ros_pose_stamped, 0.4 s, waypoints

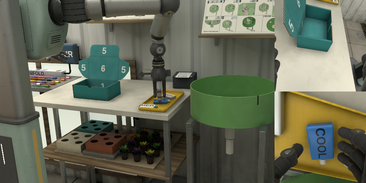R 484 -379 860, -1 0 -100, 92 38 -1, 54, tips 0 -36 145, 23 35 147, 0 35 146, -23 35 146. L 516 256 1023, -5 -88 -47, -99 -2 15, 126, tips 0 77 144, 23 -74 147, 0 -75 146, -23 -74 147. Base. Camera -1055 -1047 1371, 86 44 -28, 44 -90 -6
right_pose: {position: {x: 0.4842, y: -0.3789, z: 0.8600}, orientation: {x: -0.556, y: -0.831, z: 0.003, w: 0.002}}
right_gripper: {position: 0.0537}
right_thumb: {thumb_x: 0.0000, thumb_y: -0.0364, thumb_z: 0.1446}
right_index: {index_x: 0.0230, index_y: 0.0354, index_z: 0.1471}
right_middle: {middle_x: 0.0000, middle_y: 0.0350, middle_z: 0.1462}
right_ring: {ring_x: -0.0230, ring_y: 0.0350, ring_z: 0.1463}
left_pose: {position: {x: 0.5155, y: 0.2562, z: 1.0228}, orientation: {x: 0.638, y: -0.572, z: 0.320, w: 0.404}}
left_gripper: {position: 0.1261}
left_thumb: {thumb_x: 0.0000, thumb_y: 0.0766, thumb_z: 0.1445}
left_index: {index_x: 0.0230, index_y: -0.0740, index_z: 0.1466}
left_middle: {middle_x: 0.0000, middle_y: -0.0745, middle_z: 0.1462}
left_ring: {ring_x: -0.0230, ring_y: -0.0744, ring_z: 0.1465}
base: {forward: 0.0000, left: 0.0000, turn_left: 0.000}

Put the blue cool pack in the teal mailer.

right_pose: {position: {x: 0.4840, y: -0.3800, z: 0.8431}, orientation: {x: -0.556, y: -0.831, z: 0.002, w: 0.001}}
right_gripper: {position: 0.0544}
right_thumb: {thumb_x: 0.0000, thumb_y: -0.0370, thumb_z: 0.1445}
right_index: {index_x: 0.0230, index_y: 0.0353, index_z: 0.1472}
right_middle: {middle_x: 0.0000, middle_y: 0.0354, middle_z: 0.1463}
right_ring: {ring_x: -0.0230, ring_y: 0.0347, ring_z: 0.1462}
left_pose: {position: {x: 0.5155, y: 0.2564, z: 1.0228}, orientation: {x: 0.638, y: -0.572, z: 0.320, w: 0.404}}
left_thumb: {thumb_x: 0.0000, thumb_y: 0.0763, thumb_z: 0.1446}
left_index: {index_x: 0.0230, index_y: -0.0741, index_z: 0.1466}
left_middle: {middle_x: 0.0000, middle_y: -0.0745, middle_z: 0.1463}
left_ring: {ring_x: -0.0230, ring_y: -0.0747, ring_z: 0.1466}
base: {forward: -0.0001, left: 0.0000, turn_left: 0.000}
